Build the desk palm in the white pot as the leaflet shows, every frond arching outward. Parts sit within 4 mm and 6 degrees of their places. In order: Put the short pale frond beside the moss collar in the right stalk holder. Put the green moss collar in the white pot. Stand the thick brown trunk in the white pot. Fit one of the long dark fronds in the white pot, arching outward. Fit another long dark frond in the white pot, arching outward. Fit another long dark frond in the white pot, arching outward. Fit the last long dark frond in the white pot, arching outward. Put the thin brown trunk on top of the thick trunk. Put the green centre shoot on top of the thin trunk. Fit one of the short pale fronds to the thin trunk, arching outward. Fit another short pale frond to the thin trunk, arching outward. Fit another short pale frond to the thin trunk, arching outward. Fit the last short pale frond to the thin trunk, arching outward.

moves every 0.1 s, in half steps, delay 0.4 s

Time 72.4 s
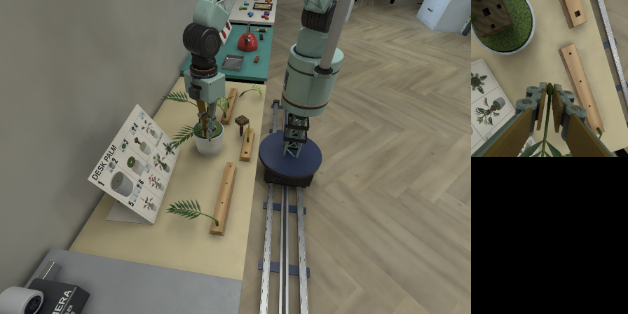C547 R472654429499600494580497440011e524482491

R485484575504468501500
R487492573504470501500
R490496573503474500500
R492504562502484501500
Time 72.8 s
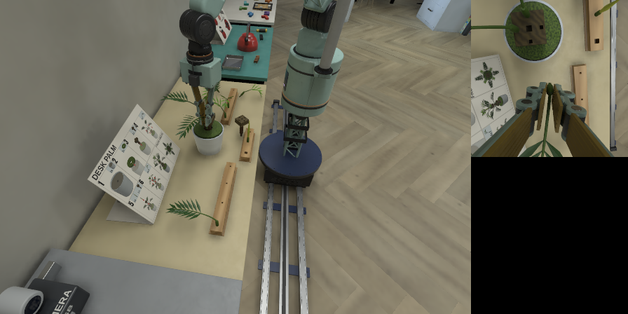C547 R469649442500600495593498464011e523476500

R495514552503492500500
R499522527
R500528510
R500518500
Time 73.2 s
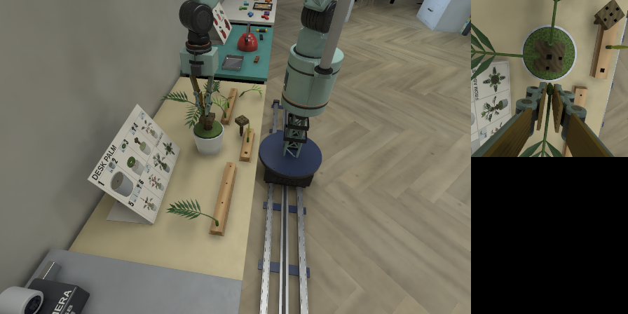C547 R466648457500600495599499484011e521471509

R498508499
hold
R500500500499500502500
hold
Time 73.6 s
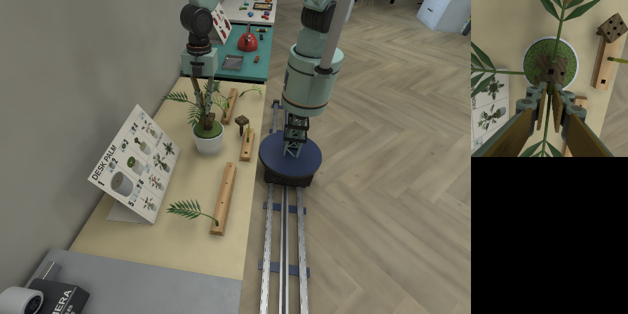C547 R466652462501600496599499486011e519472511

hold
hold
R500502500
R500504500498502499500
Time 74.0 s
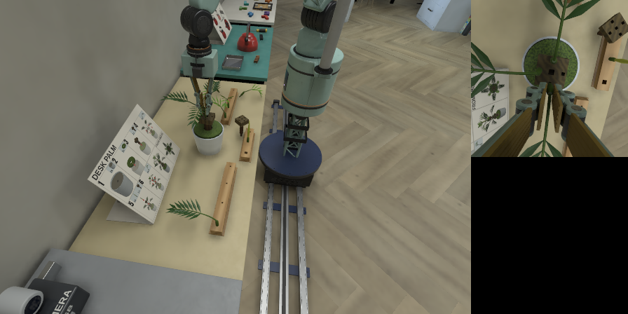C547 R466652462500600496599499486011e518472510

R500508500
R500510500
R500510500
R500510500
R500510500
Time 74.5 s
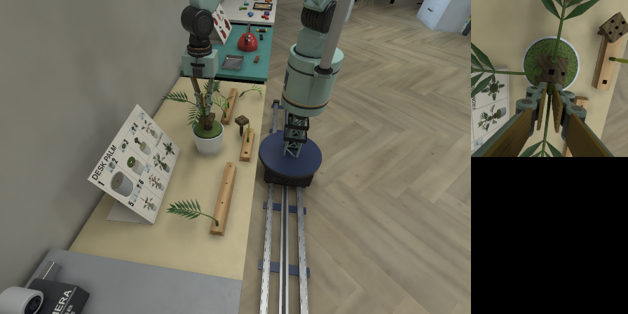C547 R466653462500600496599499485011e518472510

R500512500
R500510500
R500510500
R500510500
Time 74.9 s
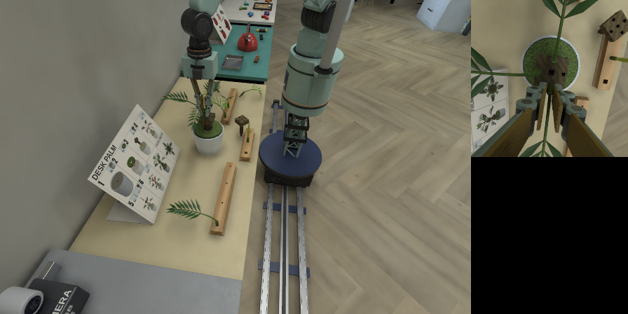C547 R466655462501600496599499485011e517474510

R499512502
R499510502
R500510500
hold
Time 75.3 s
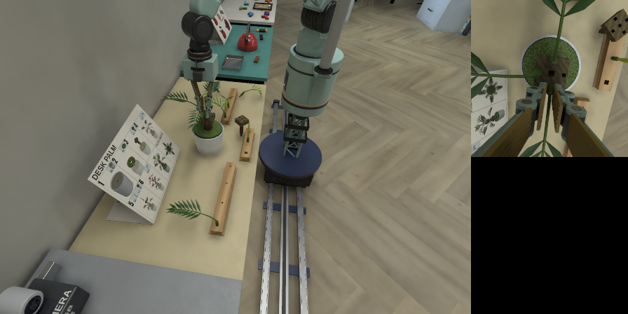C547 R466657462500600495599499485011e516475509

hold
R500500500
hold
hold
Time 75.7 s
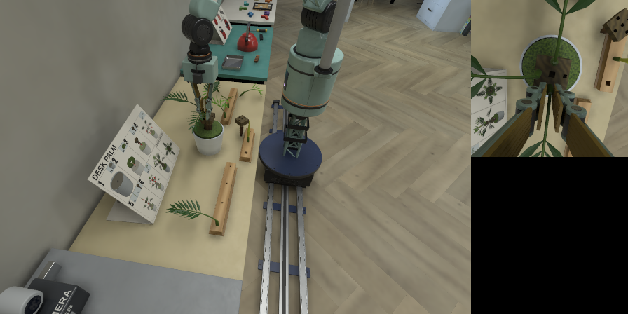C547 R466659462500600495599499485011e515476508

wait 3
R500500500500500500514
R500500500500500500508
hold
hold
R500498500
R500490500
R500478503
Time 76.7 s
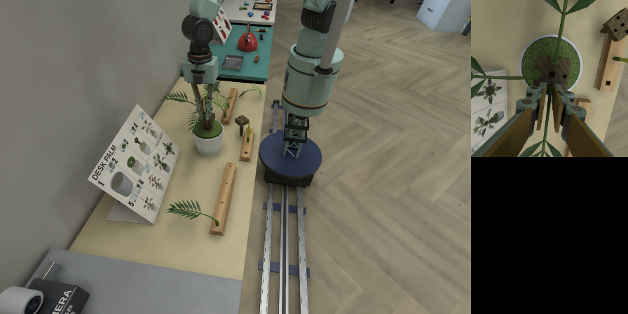C547 R466659462500600495599499485013e515476508

R500464503
R500454503
R500444500
R502448501
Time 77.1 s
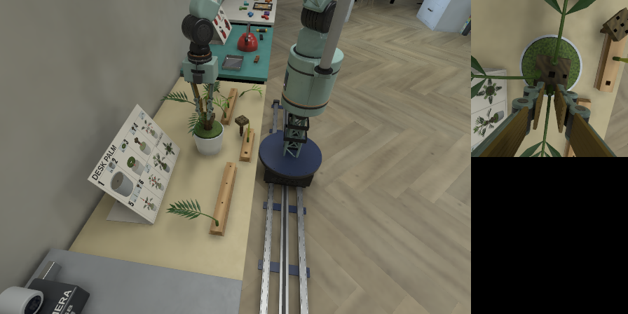C547 R466659462500600495599499485019e515476508

R500460500
R500478500
hold
R500498500
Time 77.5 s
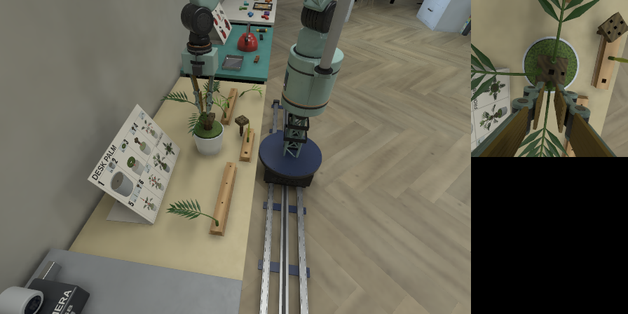C547 R466650463500600495599499485019e520470512

hold
hold
R499488484500504500505
R500476467500508500500
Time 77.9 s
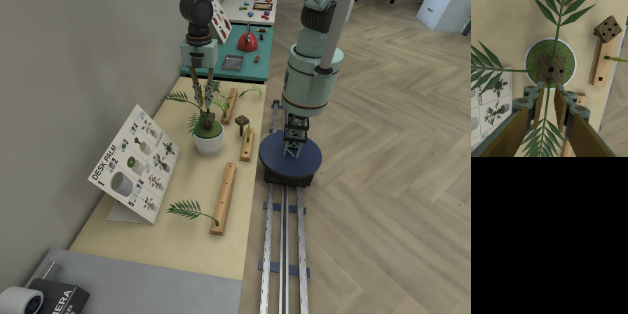C547 R466644463500600495599499485019e522467514

R503466450501514498500
R504464435501518498500
R508466418501524498500
R510470405501528498500
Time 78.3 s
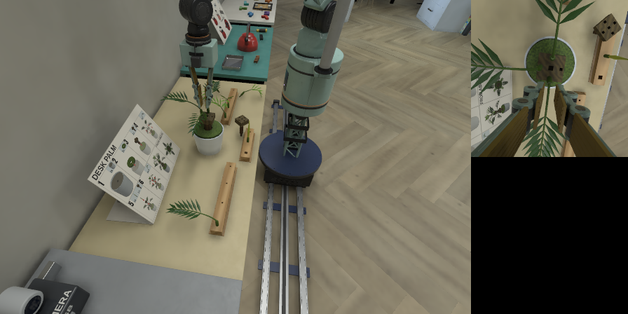C547 R466642461500600495599499483019e523467514

R511480395501534498500
R510490392500536500500
R513500391500538500500
R515508395498540499500
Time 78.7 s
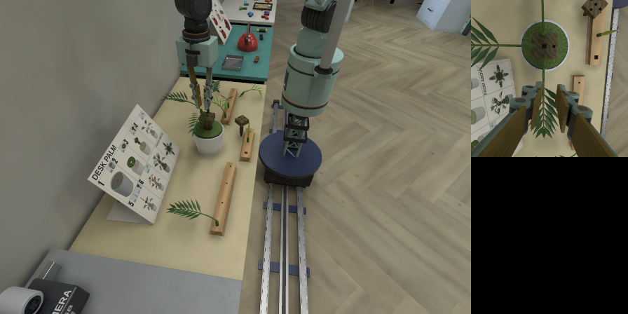C547 R467635447501600496595498469024e527468509

R516516401498540499500
R514522407498538499500
R514528407497538500500
R514534410497538500500
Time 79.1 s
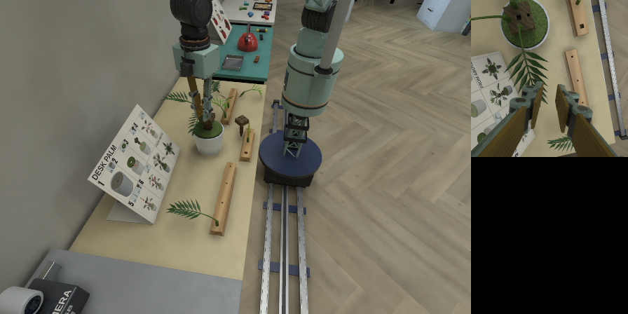C547 R469633425501600499583499445024e529474498

R514540413497538500500
R515542415497538500500
R515550418497540500500
R515552421498540499500
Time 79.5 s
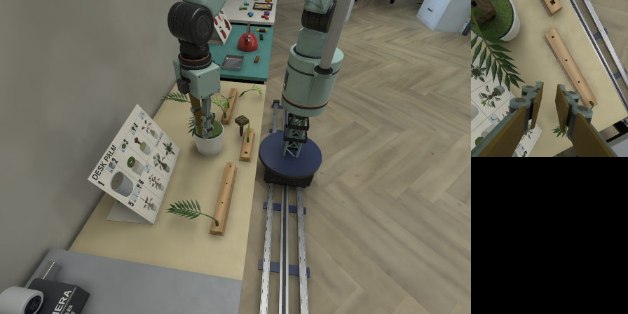C547 R472637405501600500565499424024e529484485

R515560421497538500500
R515566421497538500500
R518572421497538500500
R515578421497538500500
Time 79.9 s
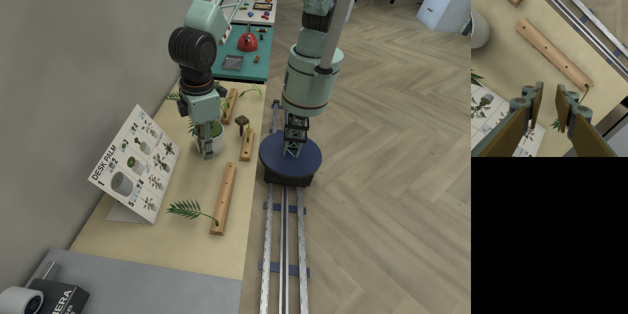C547 R475646388502600501541500409024e529496472

R515584428497536500500
R516584434497532500500
R513580447496526502500
R510576457496520502500
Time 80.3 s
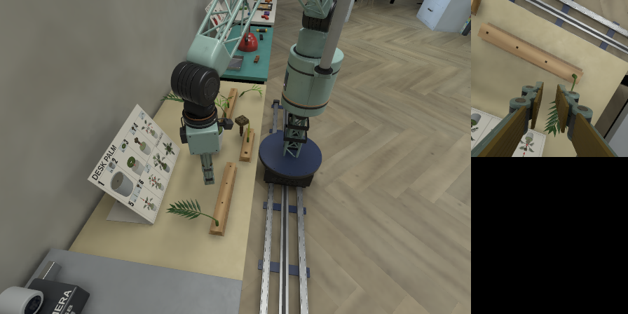C547 R478659372503600501514501401024e529513460

R509568472494514501500
R505560481494510501500
R502548491
R500536497497502500500
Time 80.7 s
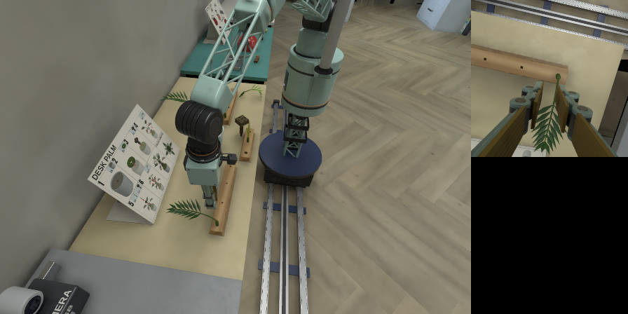C547 R481675359503600502492502400024e529533449

R500520500
hold
hold
hold
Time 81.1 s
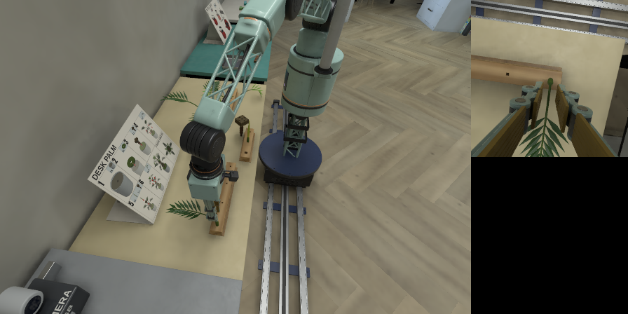C547 R482687356503600501486501401024e528543445

R500520500
R503540500497500500500
R503554500
R502548501
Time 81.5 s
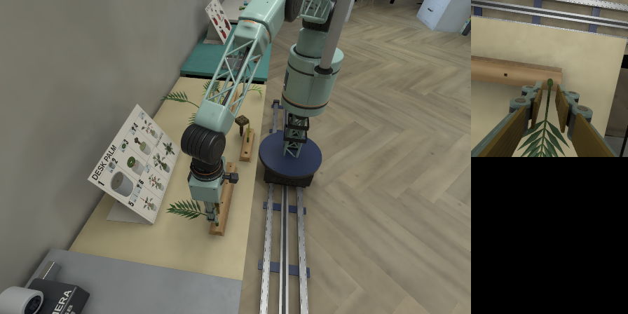C547 R482688356503600500486501401024e528544445

R500536500
R500526500
R500516500
R500510500
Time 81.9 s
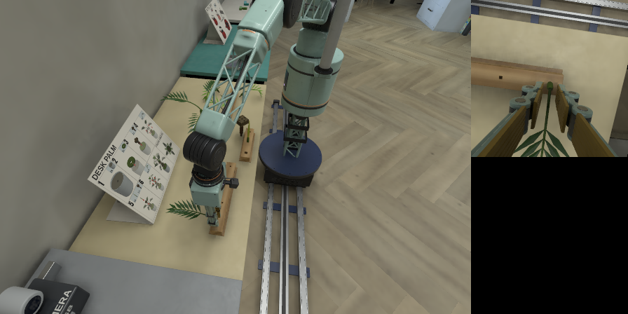C547 R482696356503600499486500401024e528547444

hold
hold
R500500500500500500476
hold
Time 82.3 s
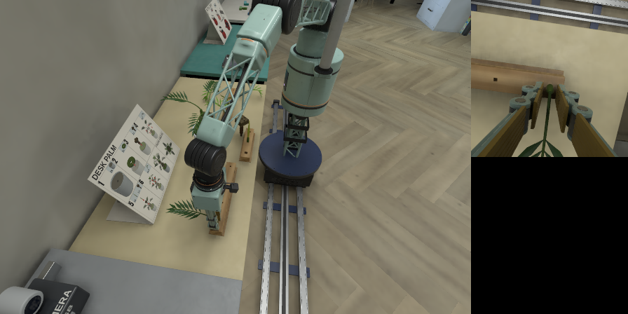C547 R482701356503600499486500401024e527551443

hold
hold
hold
hold
R500498500
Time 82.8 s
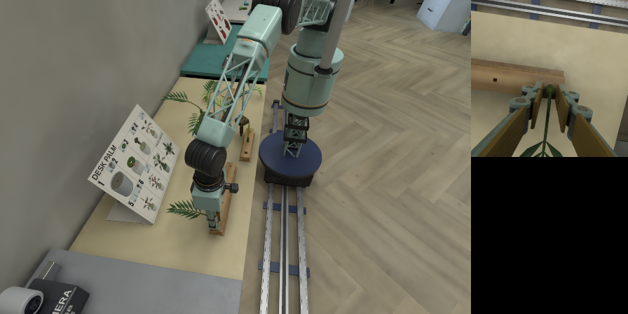C547 R482701356503600499486500401024e527552443

R500494500
R500486500
R500478500
R500472500
R500466500
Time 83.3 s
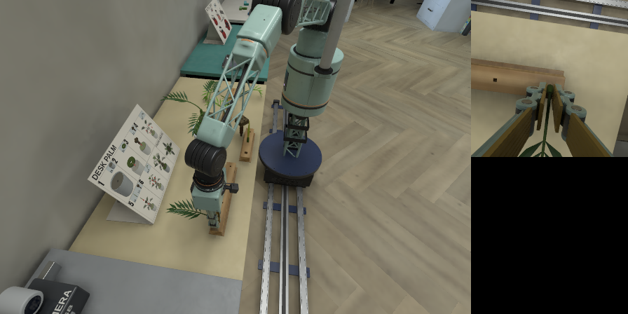C547 R482701356503600499486500401011e527552443

R499462502
R497472500
hold
hold
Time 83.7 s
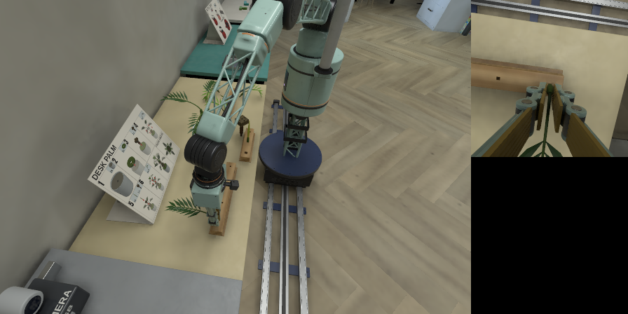C547 R482697356503600499486499401011e528549444

hold
R501488511499494502500
R500474526499486502500
R499458534500480500500
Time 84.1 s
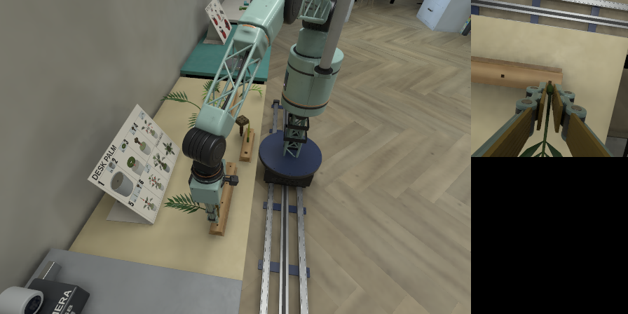C547 R482692356503600499486500401011e528545445

R498452539501476498500
R499450544504470498500
R498444549503466500500
R496442548503464500500
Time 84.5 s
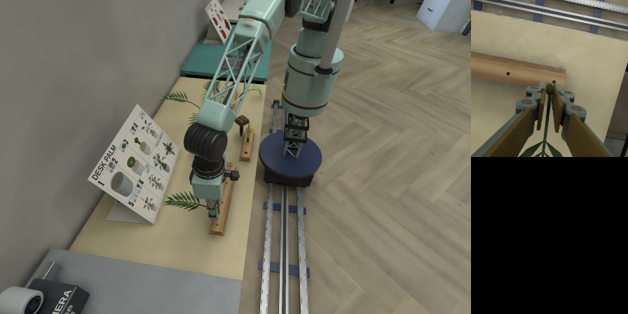C547 R482689359502600498492498400011e528541446

R497444546504462498500
R497448546506460499500
R499452544506460499500
R500452543504460501500
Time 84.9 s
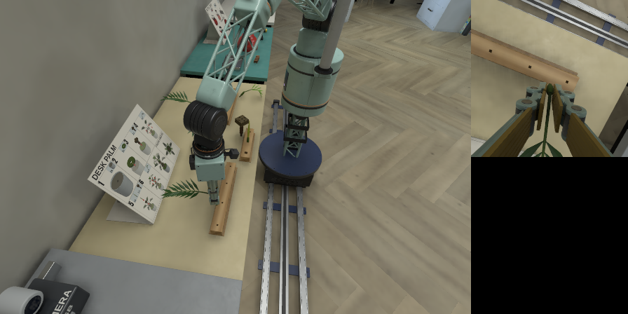C547 R482678368502600498514498401011e528527452

R498454542503460500500
R498454542503462500500
R498456539504462498500
R498458539506462499500
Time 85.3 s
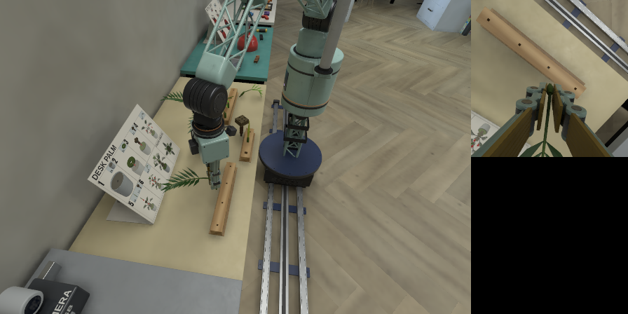C547 R481668378502600499541499409011e529515459

R496460538504460501500
R498462539503460500500
R498460539503462500500
R498462539503462500500
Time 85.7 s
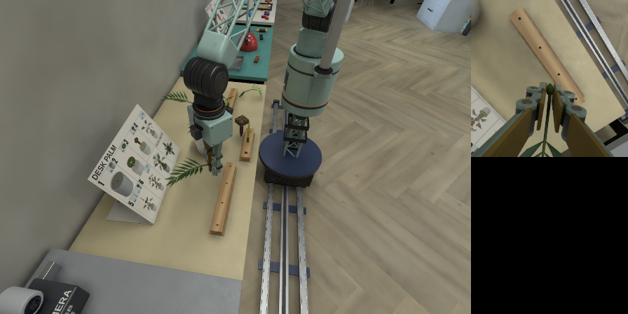C547 R481658386501600500565499424011e530504465

R498464539503462500500
R498464539503460500500
R498464539503460500500
R498466539502462501500
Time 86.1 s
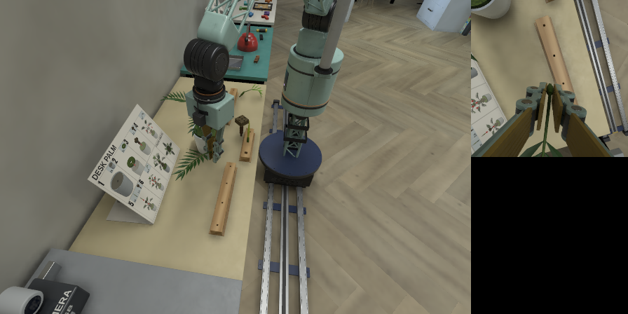C547 R481651394500600501584500445011e532496471

R497468540500462500500
R497468540501462498500
R497468543503462500500
R499470544503462500500
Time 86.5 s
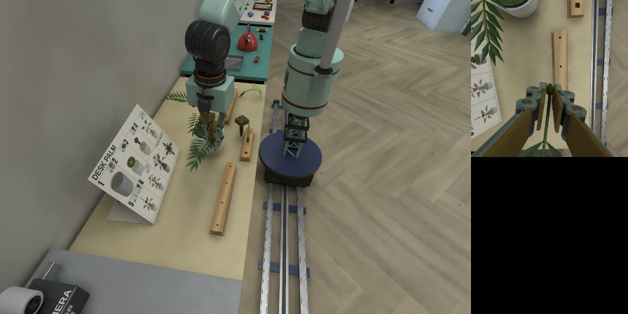C547 R481643402499600501596501472011e533488478

R497472546503462500500
R496474545503462500500
R496476545501462498500
R496478548501462498500
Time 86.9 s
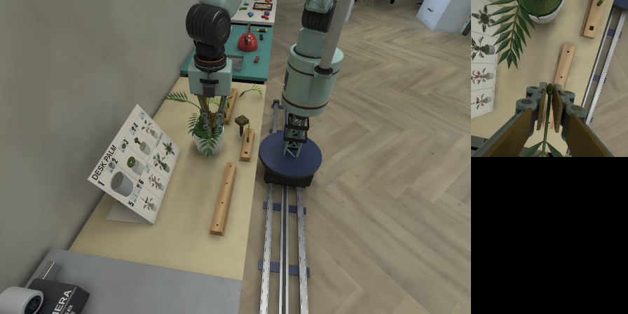C547 R480637411498600501600502499011e535480485

R497480550501462498500
R497486553503462500500
R496488555503460500500
R493492555503460500500
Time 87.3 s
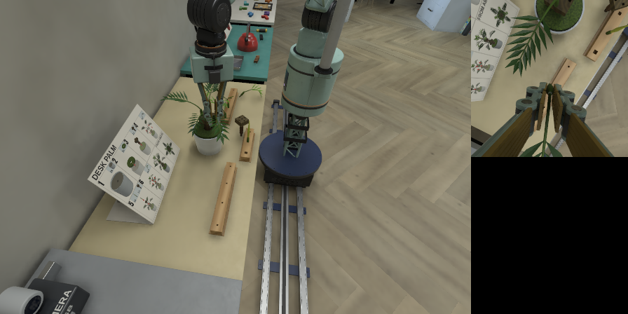C547 R480631420498600500596502527011e536473492

R493496558503462500500
R493502558503462500500
R493508558503462500500
R493516558503462500500
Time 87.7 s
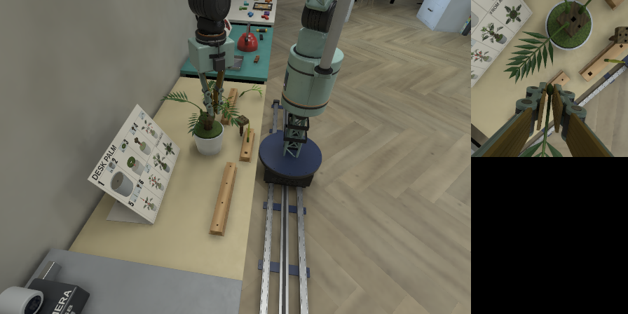C547 R479629431498600500585502553011e537468500

R494522561501462498500
R492528560500462500500
R492534560502462501500
R493540558503462500500
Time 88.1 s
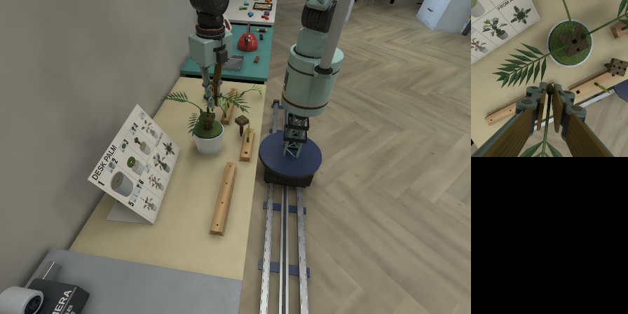C547 R477629443498600500567501575011e536464506

R493544555503464500500
R492546550502468501500
R493544545502472501500
R494544538502476501500
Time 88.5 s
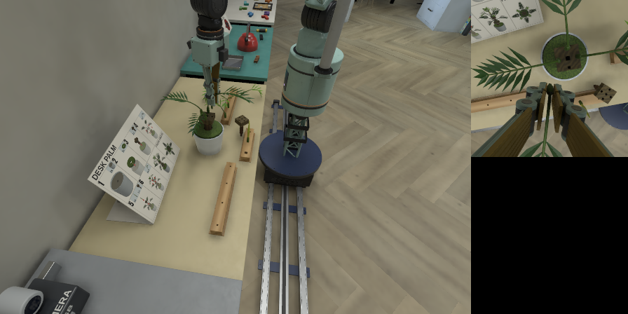C547 R476636455498600499543501590011e533463511

R495544529502482501500
R498540516502490501500
R500532507
R500518500
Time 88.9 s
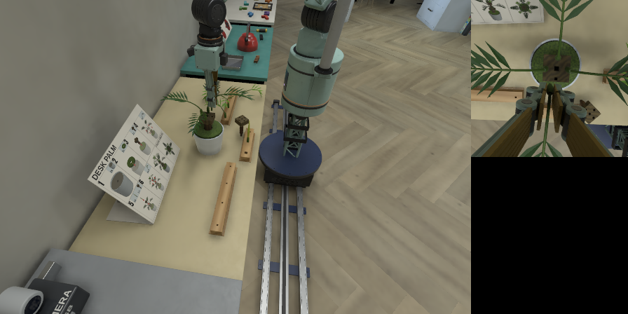C547 R475645466499600499522501598011e528465513

hold
R500500500
hold
hold
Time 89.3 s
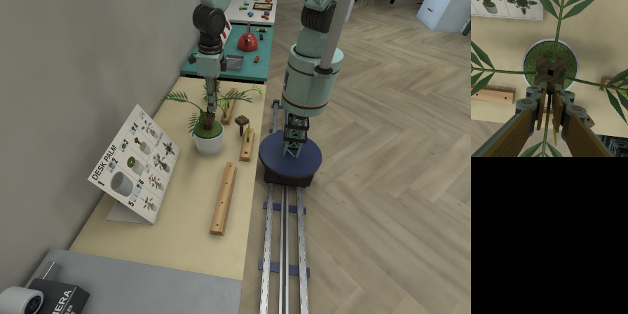C547 R474653469498600500515500599011e523469511

R501502498
R500504497500500497500
R500508497
R500510500
R502512501
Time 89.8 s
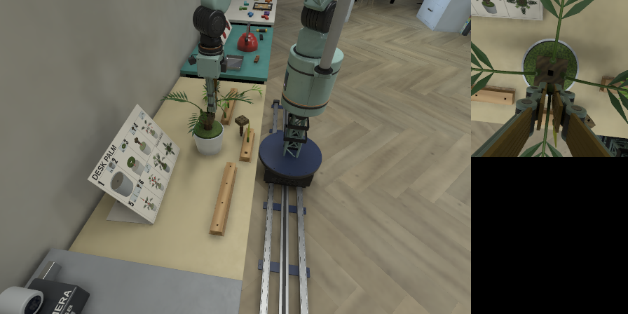C547 R474653469498600500515500599011e523469510

R500510500
R500510500
R500510500
R500510500
